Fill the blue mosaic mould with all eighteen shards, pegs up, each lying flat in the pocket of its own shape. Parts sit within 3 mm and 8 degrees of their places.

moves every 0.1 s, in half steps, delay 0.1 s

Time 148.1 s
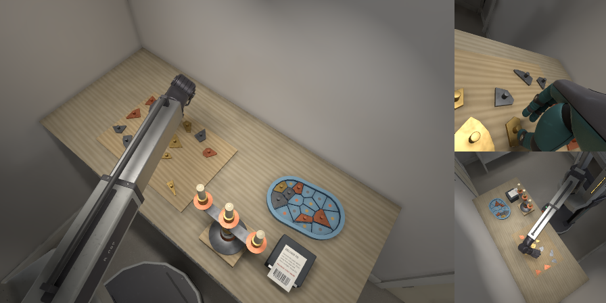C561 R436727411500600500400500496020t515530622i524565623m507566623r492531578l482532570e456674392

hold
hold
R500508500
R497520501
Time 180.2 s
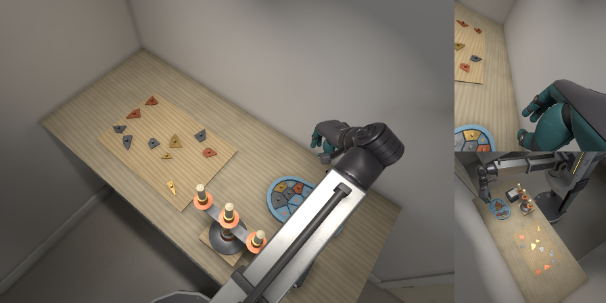C561 R563662347501600499481501598019t515530622i524565623m506565622r492531578l482533570e557619301

R432498580502510501500
R431498575502510501500
R426500571502510501500
R423500568502510501500
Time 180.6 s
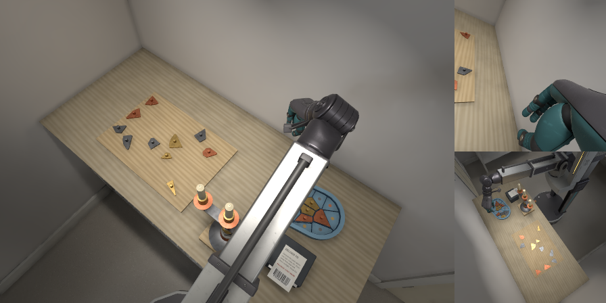C561 R547662364500600500488500599019t515530622i524565623m506565622r492531578l482533570e542618316

R419500567502510501500
R419500562502510501500
R418500558500510500500
R414498557500512500500
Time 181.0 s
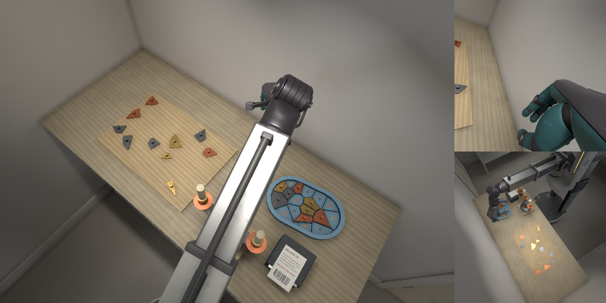C561 R528662379500600500496500600019t515530622i524565623m506565622r492531578l482533570e525618328

R411498554502512501500
R409500548502510501500
R406500545502510501500
R405498541502510501500
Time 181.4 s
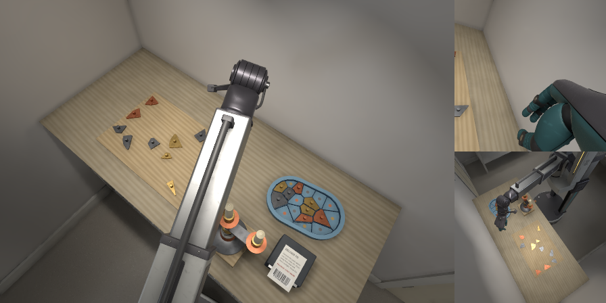C561 R510662389500600500504500600019t515530622i524565623m506565622r492531578l482533570e505618338

R404500536500510500500
R404500532500510500500
R403502529502510501500
R400504526502510501500
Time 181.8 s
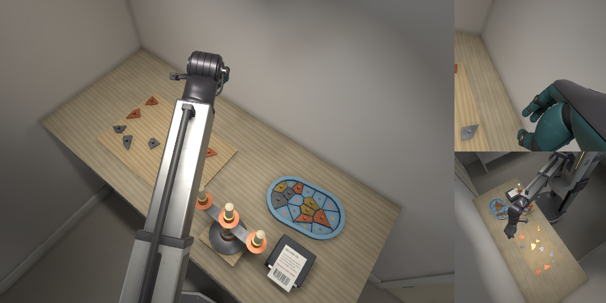C561 R486662398501600500513500599019t515530622i524565623m506565622r492531578l482533570e485618346

R401510522500510500500
R402518520499510502500
R402528519499510502500
R407540516500510500500
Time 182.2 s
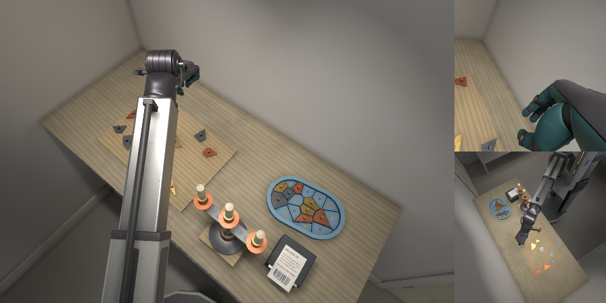C561 R463665403500600500521500598019t515530622i524565623m506565622r492531578l482533570e463620350

R411550513502510501500
R418556511502510501500
R421564508500508500500
R421566506500508500500
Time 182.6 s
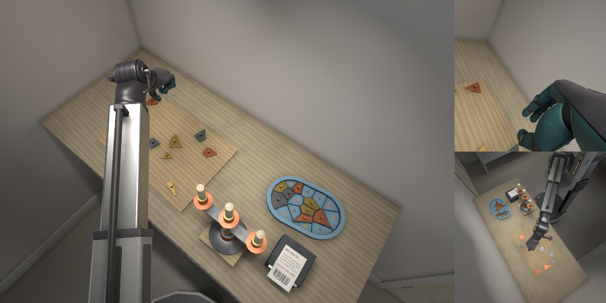C561 R443677406501600500529500596019t515530622i524565623m506565622r492531578l482533570e443629353

R423568502499510502500
R424570499499508502500
R425570495500508500500
R425570490500508500500
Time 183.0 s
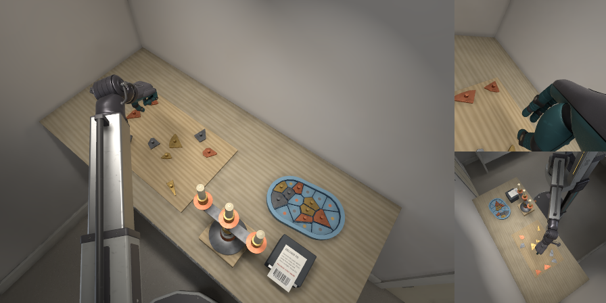C561 R425693406500600500535500594019t515530622i524565623m506565622r492531578l482533570e426642354

R426570487500508500500
R428570483502508501500
R429570479501508503500
R432570476499508502500
